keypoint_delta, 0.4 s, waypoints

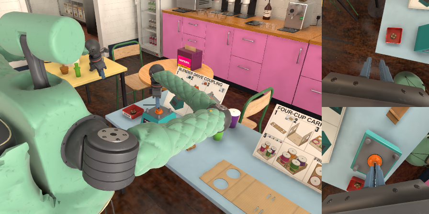R -28 769 1315, 0 100 0, -6 1 -100, 4. L -365 634 1443, 8 95 31, 63 20 -75, 24. Base. Camera 946, -1 51 86, 100 1 0

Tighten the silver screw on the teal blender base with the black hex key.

R501497503508501492491501507 L500500500 B500500500
